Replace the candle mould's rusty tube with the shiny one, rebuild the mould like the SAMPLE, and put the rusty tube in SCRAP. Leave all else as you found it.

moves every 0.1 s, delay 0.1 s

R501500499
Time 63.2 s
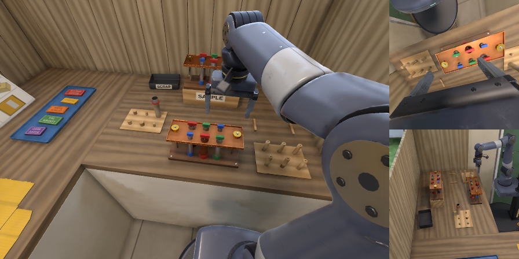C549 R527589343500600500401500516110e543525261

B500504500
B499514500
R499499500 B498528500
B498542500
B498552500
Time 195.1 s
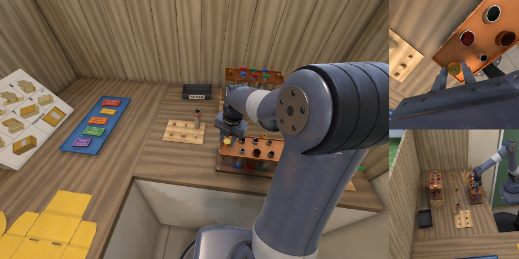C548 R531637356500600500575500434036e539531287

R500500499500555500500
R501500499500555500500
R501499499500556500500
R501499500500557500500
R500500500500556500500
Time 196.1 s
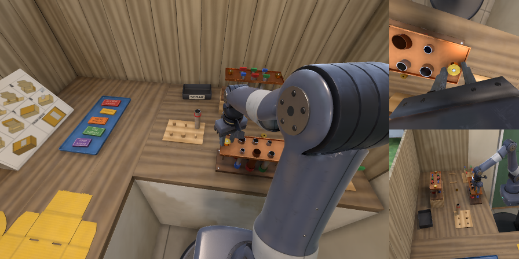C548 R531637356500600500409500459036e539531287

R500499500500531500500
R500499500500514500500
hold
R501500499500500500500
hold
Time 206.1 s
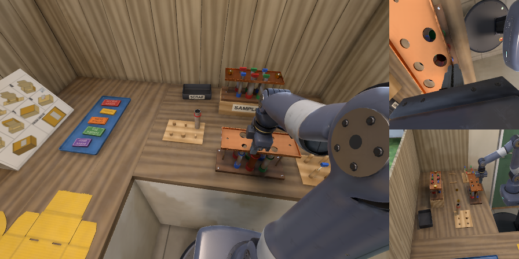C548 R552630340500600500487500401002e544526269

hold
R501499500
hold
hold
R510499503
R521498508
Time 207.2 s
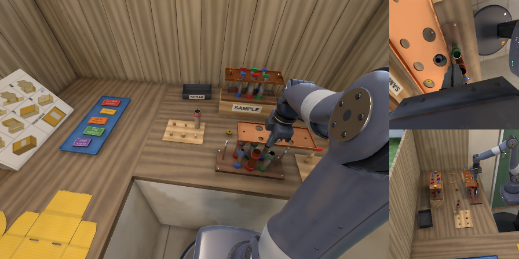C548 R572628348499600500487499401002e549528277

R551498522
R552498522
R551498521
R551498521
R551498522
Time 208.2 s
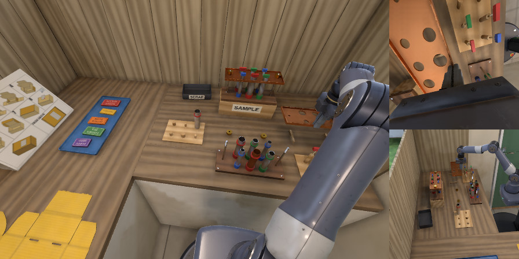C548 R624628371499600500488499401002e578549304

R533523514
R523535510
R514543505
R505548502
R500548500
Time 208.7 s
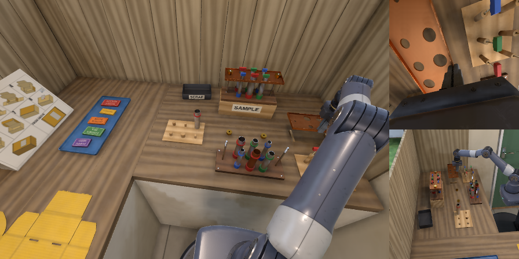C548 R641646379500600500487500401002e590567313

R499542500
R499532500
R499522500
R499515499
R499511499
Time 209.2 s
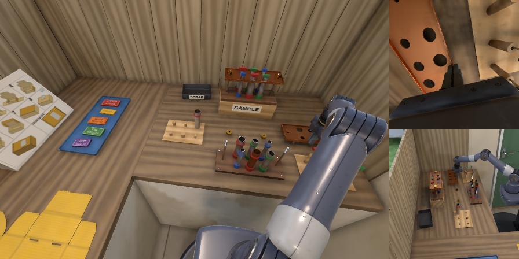C548 R641665379500600500487500401002e592575317

R500508499
hold
R499500499
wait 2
R499500499500499501540
hold
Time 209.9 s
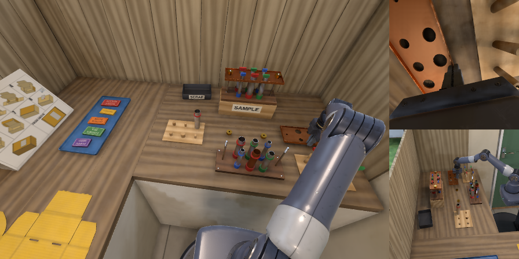C548 R641669379500600500487500401002e593576317

hold
R499499499500500500500
hold
hold
hold
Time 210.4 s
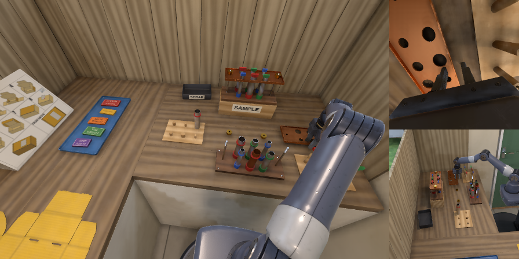C548 R641669379500600500488500401039e593576318

R500499499
R500492499
R500481499
R500467499
R500455500
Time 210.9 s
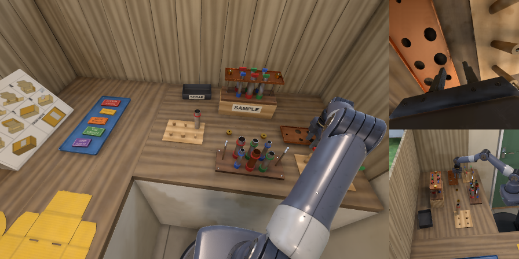C548 R641665379500600500488500401042e592575317

R499449500500501500500
R499447499
R496448497500502500500
R490450495500502500500
R479460491499503500500
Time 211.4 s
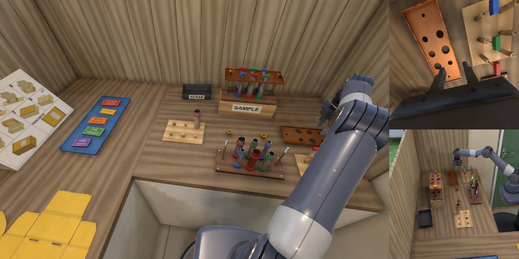C548 R640642379500600500487500401042e589565313

R467471486499503500500
R458485482500503500500
R452493480500504500500
R451498479500505501500
R450500479500505501500
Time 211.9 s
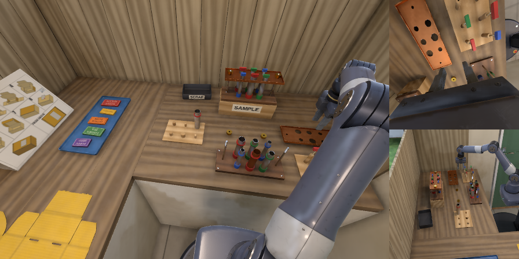C548 R622626371500600500480500402042e576547303

R452500479500504500500
R451500480500504500500
R450500479500505501500
R452500479500505501500
R451500479499504500500
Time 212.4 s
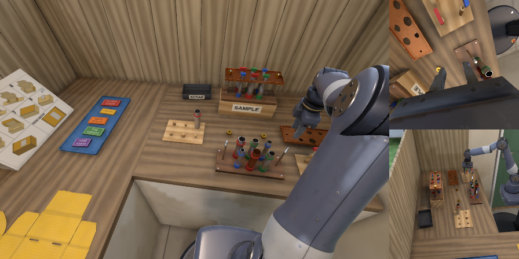C548 R596627360500600501472501404042e561534291

R451500480499504500500
R451501480500504501500
R453503480500504501500
R459509483
R469517487500502500500
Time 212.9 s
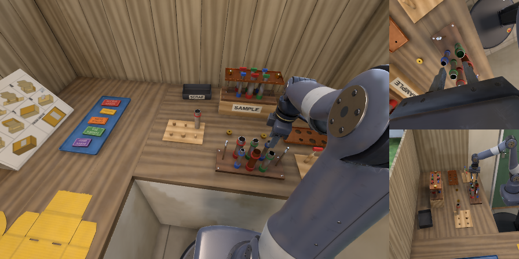C548 R569628349500600500464500407042e549528278

R481522492
R492520496
R499518498
R500516499500500501500
R500511500
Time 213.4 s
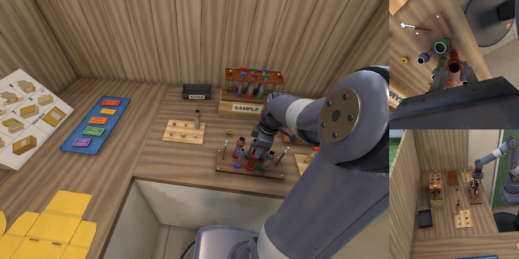C548 R560637345501600500462500407042e547528279

hold
hold
hold
R501500500500500500478
hold
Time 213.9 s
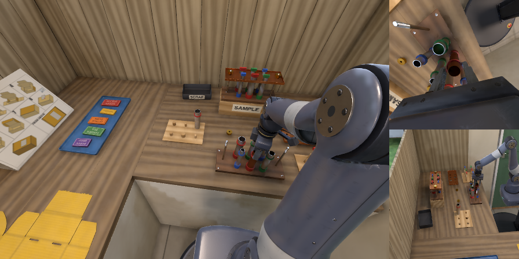C548 R560641345500600500462500407042e548529281

hold
R500499499
hold
hold
R500496499
R500489499
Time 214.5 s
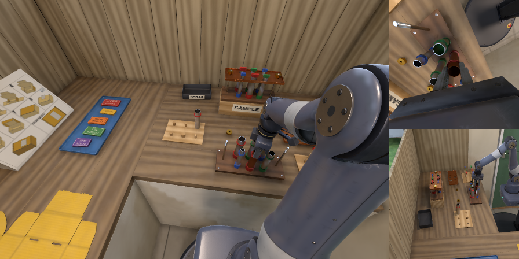C548 R560641345500600500462500407028e548529281

R500482499
R501477499
R501469500
R500459500
R500453500
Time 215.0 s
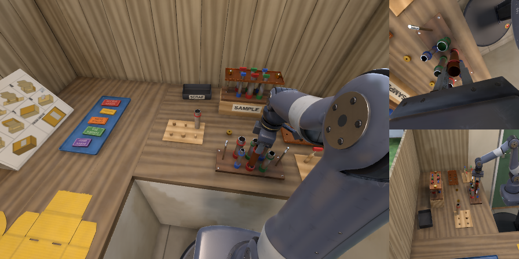C548 R560632345500600500462500407028e546527275

R501452500
R501458500
R500469499
R500481499
R500492500
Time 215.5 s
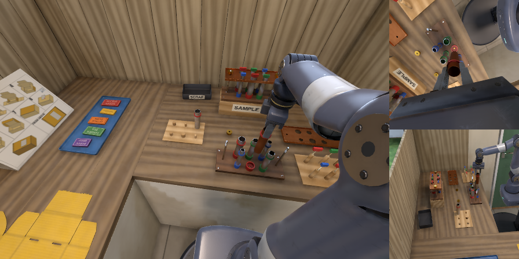C548 R560608345500600500462500407028e544525266

hold
hold
hold
hold
R489499501
R476499502
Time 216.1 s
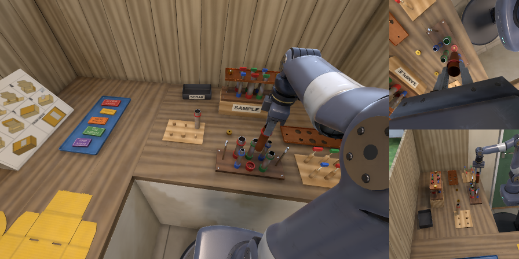C548 R560606345500600500462500407028e544525265

R462499503
R454499503
R449499503
R450499504
R449499504
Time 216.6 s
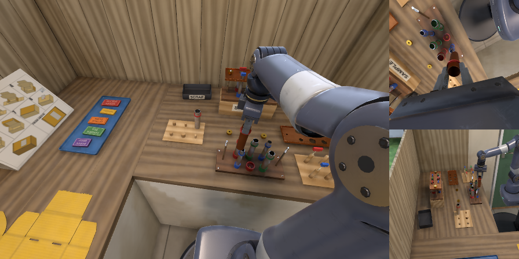C548 R542606347501600500462500407028e542525265

R448499504
R448502504
R451507504
R456518503
R460528503
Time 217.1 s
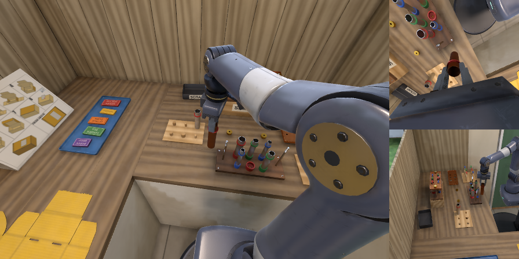C548 R512607349500600500462500407028e536526271

R471539502
R483545501
R493548500
R499549500
R501542499
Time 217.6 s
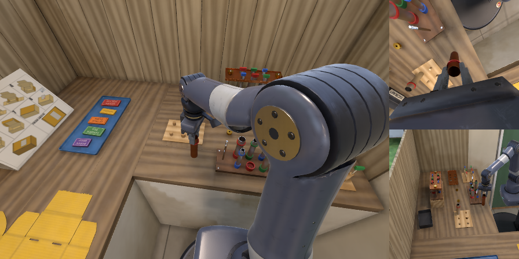C548 R498625350500600500462500407028e529530282

R501535499
R501524499
R501517499
R501513499
R501509500
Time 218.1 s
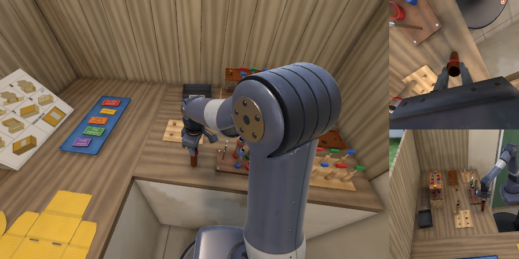C548 R498644350500600500462500407028e525534290

R501505499
hold
hold
hold
R501501500500500500516
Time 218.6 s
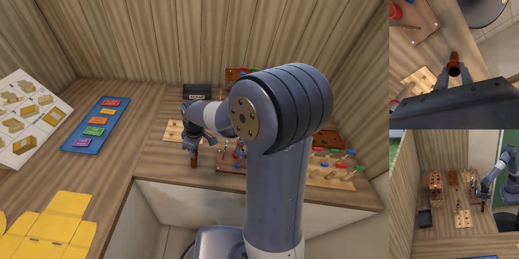C548 R498648350500600500462500407028e525534291

hold
hold
hold
R501493499
R501481499
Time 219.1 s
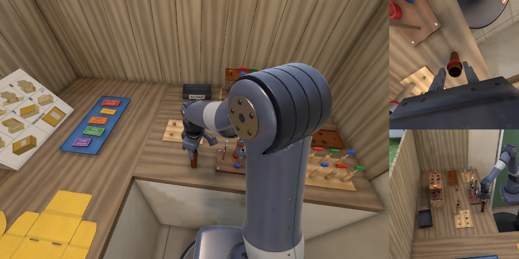C548 R498648350500600500462500407044e525534292

R501471503
R502467510
R503472522
R503481536
R504491546
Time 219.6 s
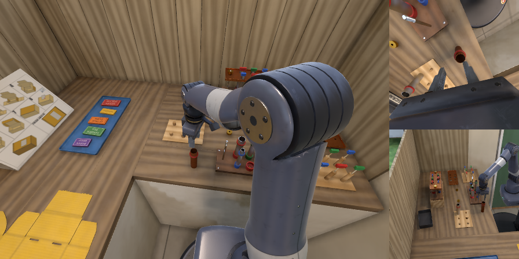C548 R498633357500600501462500407044e527532288

R504498550
R504502550
R505503551
R505503551
R505503551
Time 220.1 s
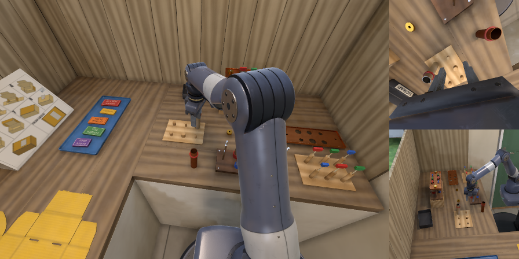C548 R500633384500600500462500407044e525544307

R504502546
R504501540
R503501531
R502500522
R501500513
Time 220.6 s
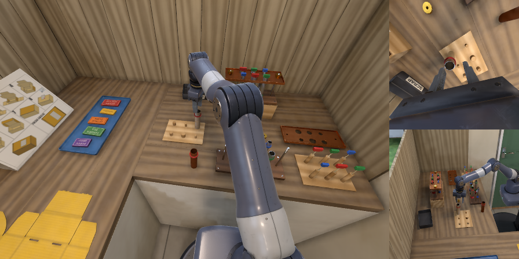C548 R501634405500600500462500407044e523562324

R501499505
R501499500500500500500
hold
hold
R501508499
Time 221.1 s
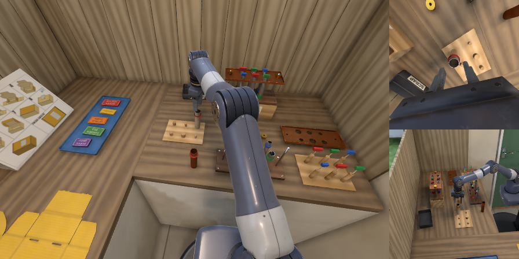C548 R501635409500600500462500407044e523567328

R502516499
R502519498
R501515498
R501513498
R501511499
